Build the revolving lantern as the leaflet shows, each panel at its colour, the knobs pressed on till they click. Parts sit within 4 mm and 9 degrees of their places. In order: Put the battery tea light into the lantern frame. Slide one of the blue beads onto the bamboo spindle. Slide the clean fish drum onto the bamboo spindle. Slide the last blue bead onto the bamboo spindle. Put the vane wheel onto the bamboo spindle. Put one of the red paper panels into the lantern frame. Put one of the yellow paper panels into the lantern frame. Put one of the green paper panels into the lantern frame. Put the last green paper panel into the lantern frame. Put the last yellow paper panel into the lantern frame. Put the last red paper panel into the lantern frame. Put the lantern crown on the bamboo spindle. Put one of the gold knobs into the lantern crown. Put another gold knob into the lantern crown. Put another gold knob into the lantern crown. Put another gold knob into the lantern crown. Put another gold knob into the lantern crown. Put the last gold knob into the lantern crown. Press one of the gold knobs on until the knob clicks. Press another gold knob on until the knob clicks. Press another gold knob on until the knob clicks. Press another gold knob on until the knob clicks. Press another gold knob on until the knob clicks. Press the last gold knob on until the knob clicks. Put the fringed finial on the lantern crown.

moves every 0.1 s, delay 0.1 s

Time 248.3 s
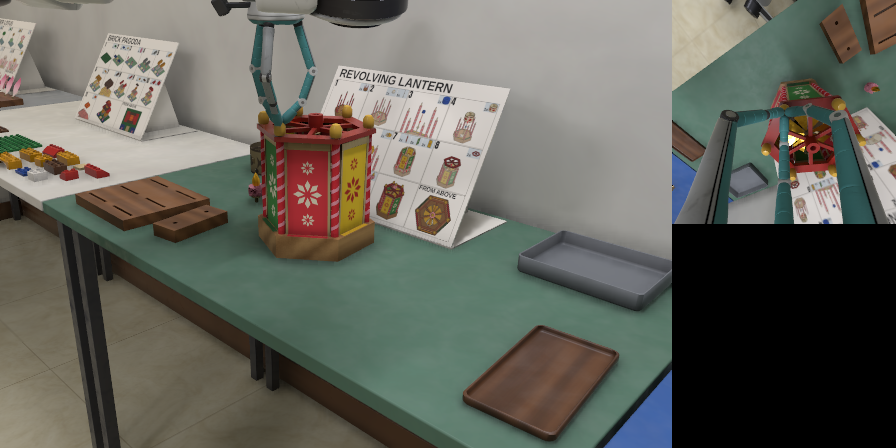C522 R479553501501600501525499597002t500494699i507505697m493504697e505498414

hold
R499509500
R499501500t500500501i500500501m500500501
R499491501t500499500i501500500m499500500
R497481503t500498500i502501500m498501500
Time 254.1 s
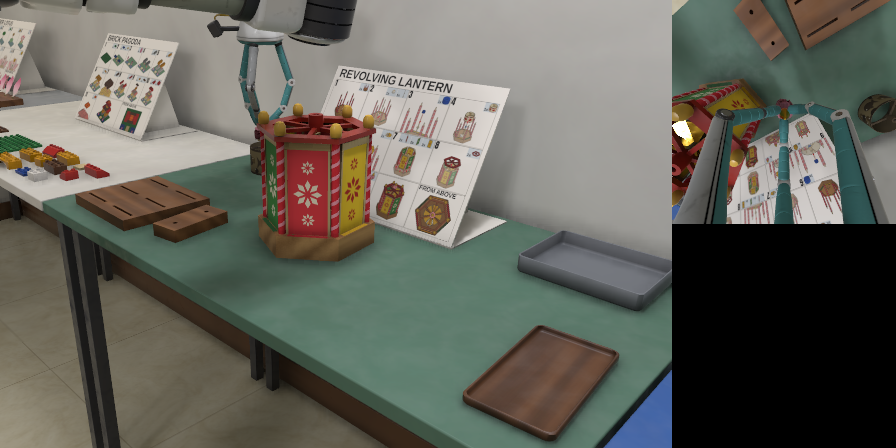C522 R467565553500600501525499597013t500488699i512507699m489506699e493507465

R519445458e518467465
R524449457e517468462
R532457455e517474455
R538467454e515485454
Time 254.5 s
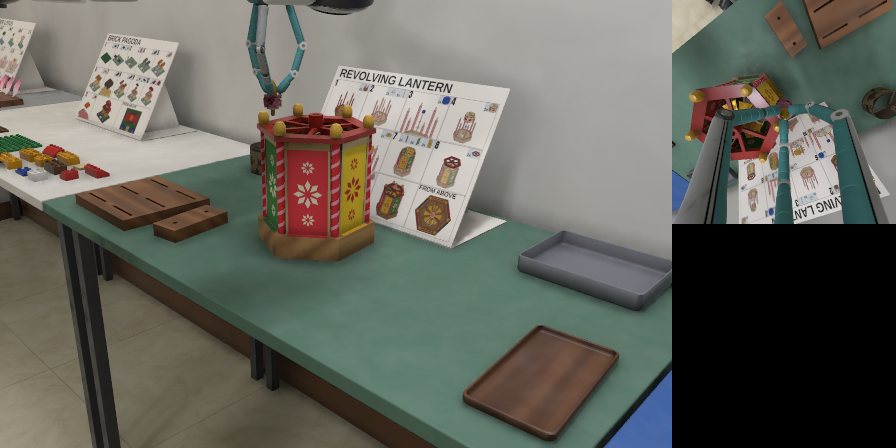C522 R473547539500600501525499597013t500488699i512507699m489506699e499496453

R543479455e513492453
R543487458
R534494467
R524499477
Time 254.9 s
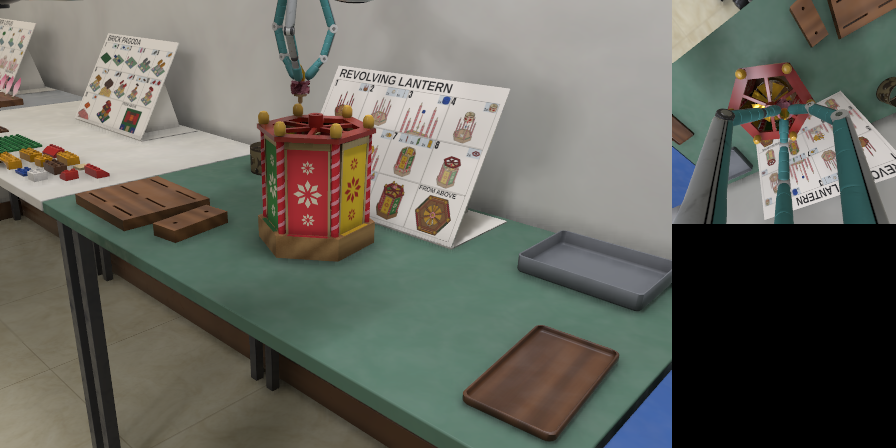C522 R488538523500600501525500597013t500488699i512507699m489506699e504492438

R512502487
R504501495499501499500
R500499498
hold
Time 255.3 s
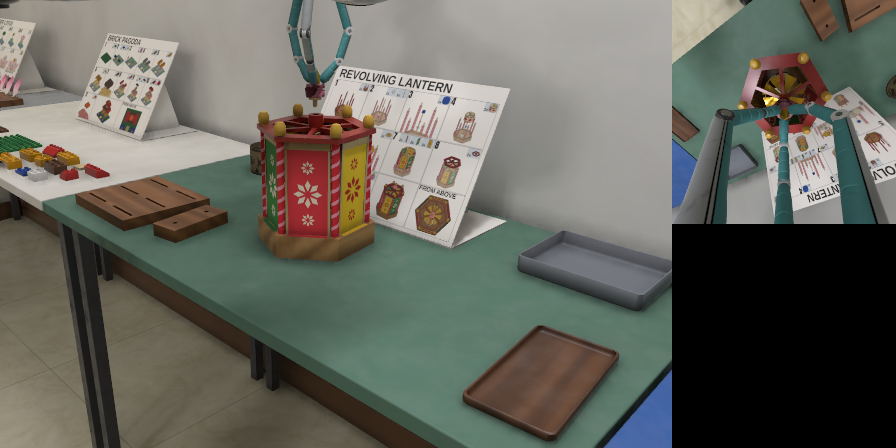C522 R493539519500600500525500597013t500488699i512507699m489506699e505492431

hold
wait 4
R499503500
R499506500
R499509500
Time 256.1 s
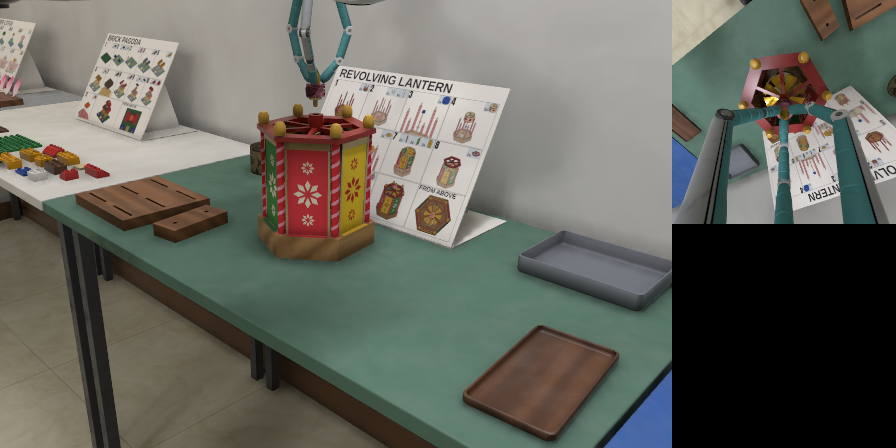C522 R493539519500600500525500597013t500488699i512507699m489506699e505492432

R499508500
R498508500
R498508500
R498509499
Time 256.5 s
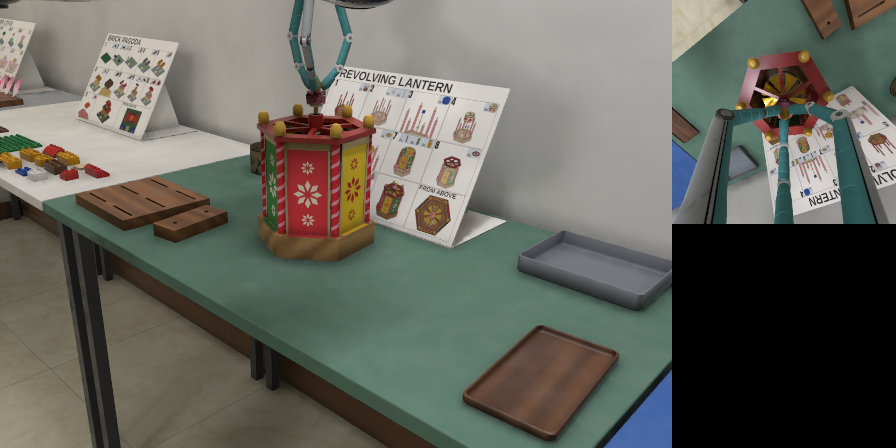C522 R493542519500600500525500597013t500488699i512507699m489506699e505493431

R499508499
hold
Rt500504499i493496497m506496497
hold
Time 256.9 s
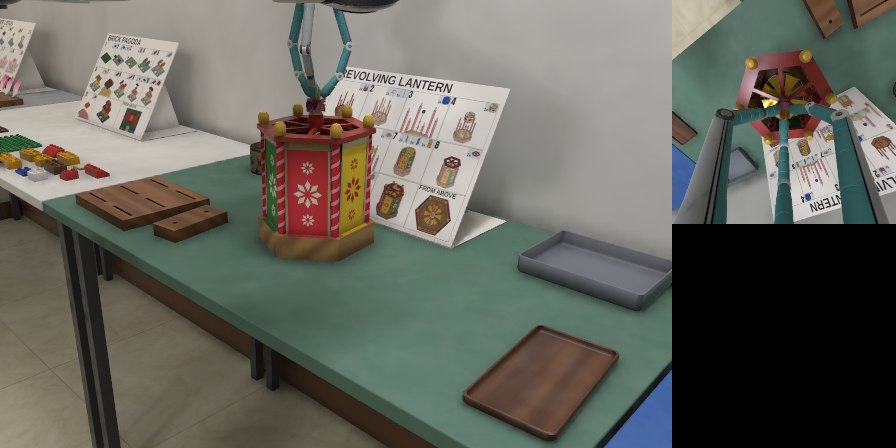C522 R493545519500600500525500597013t500488699i512507699m489506699e505494431

R498499500
hold
hold
Ri494497498m506497498
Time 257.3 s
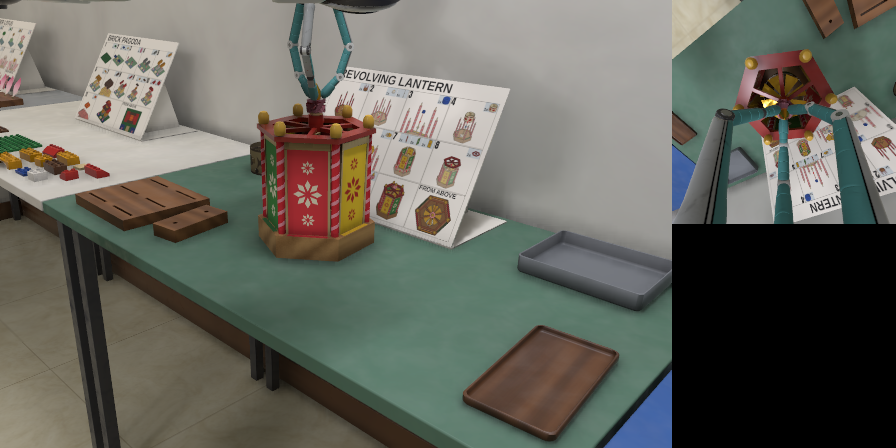C522 R493545519500600500525500597012t500488699i511506699m489506699e505495431

Rt500503499i496498499m505498499
Rt500501500i499499500m502499500
Rt500499500i501500500m499500500
Rt500499500i501501500m499500500
Rt500498500i501501500m498501500
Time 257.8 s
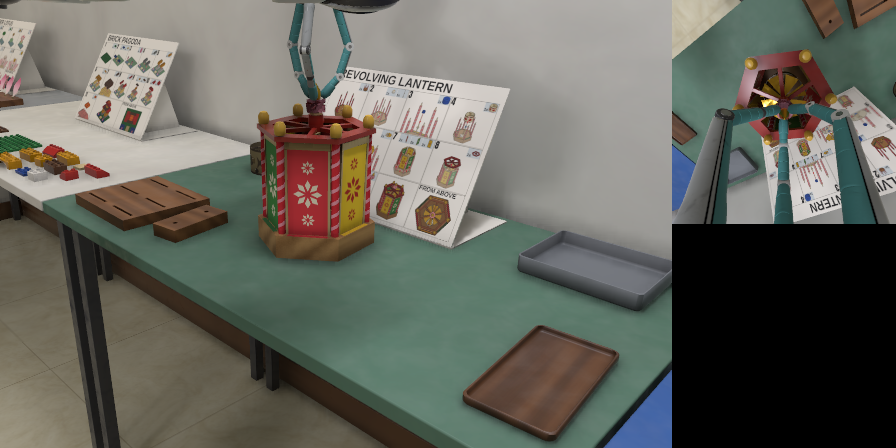C522 R493545519500600500525500597015t500487699i512507699m488506699e505495431

R499498499t500497500i502501500m498501500
R498497499t500497500i502501500m497502500
R499491499t500497500i502501500
R498485499t500498500
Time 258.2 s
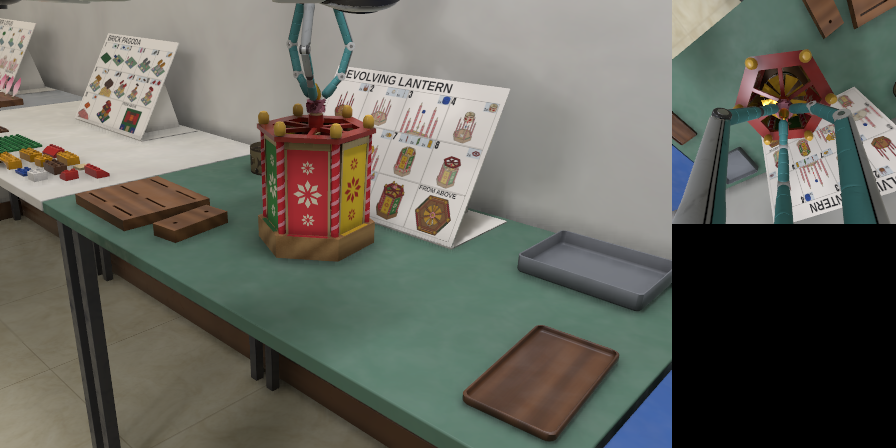C522 R493545519500600500525500597021t500483699i514508699m485508699e505495431

R496476498i501501500m499501500
R492471495i501501500
R481468487
R468468479
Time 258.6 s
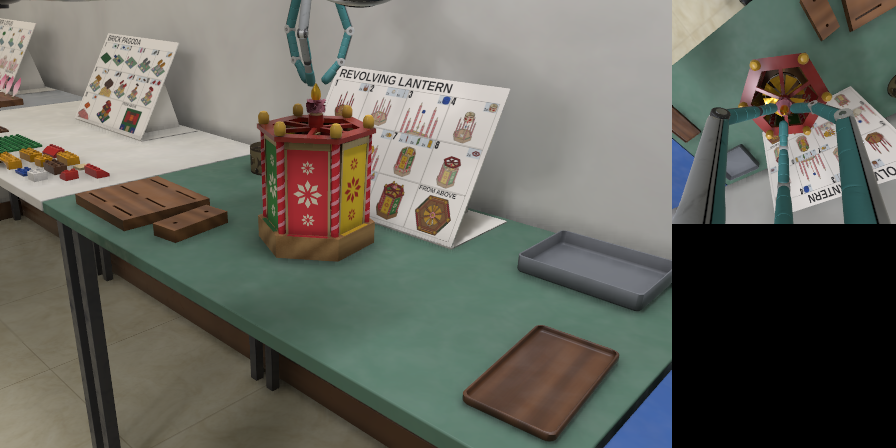C522 R492538518500600500525500597024t500482699i516509699m484509699e505493431

R459470472
R456474469
R462480474e501490488
R472487481
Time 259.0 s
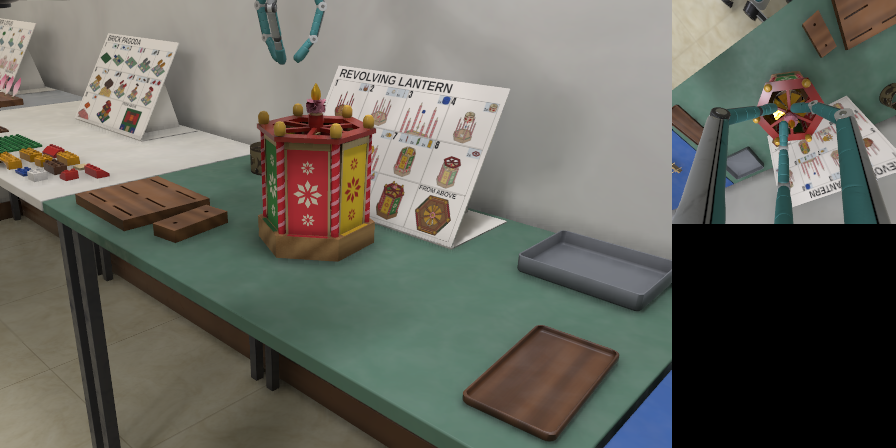C522 R481530511501600500525500597024t500482699i516509699m484509699e505490429

R484492489
hold
hold
hold
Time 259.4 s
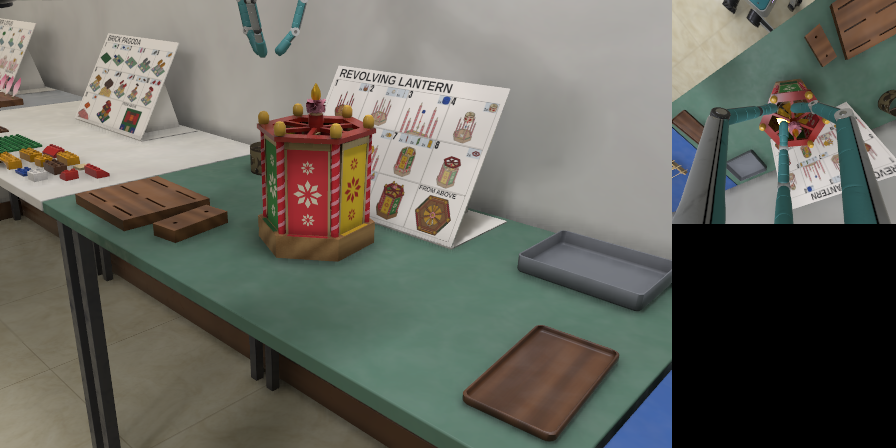C522 R474527506500600500525500597024t500482699i516509699m484509699e505487427

hold
hold
hold
hold
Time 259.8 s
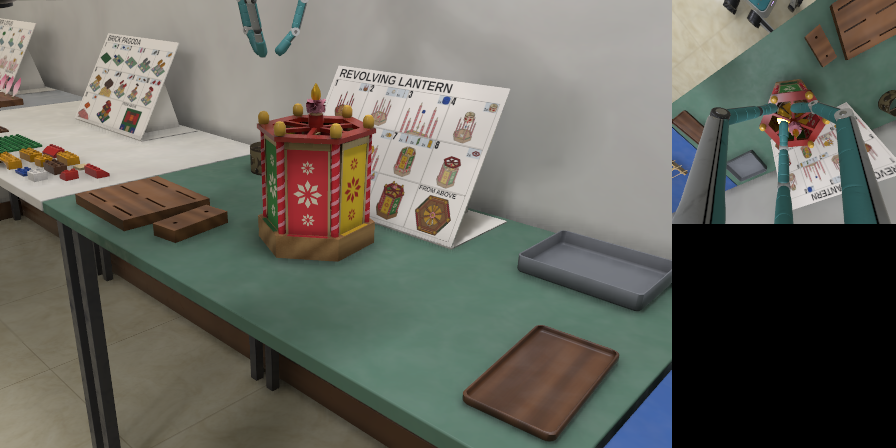C522 R474527506500600500525500597024t500482699i516509699m484509699e505487427

hold
hold
hold
hold
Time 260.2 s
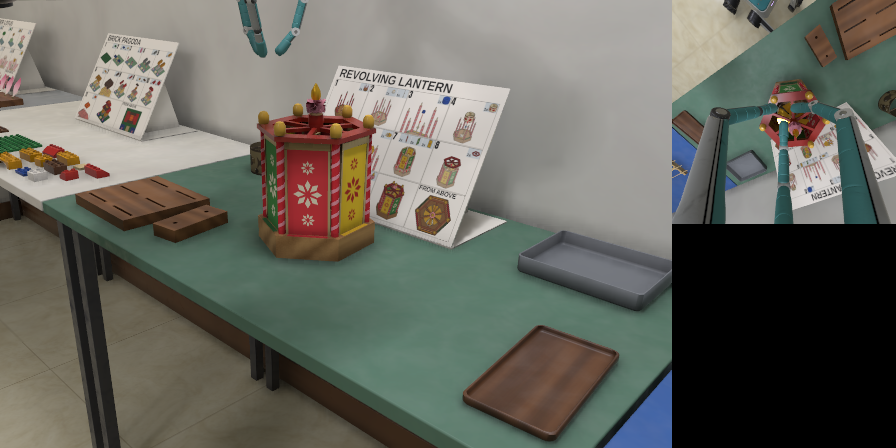C522 R474527506500600500525500597024t500482699i516509699m484509699e505487427

done
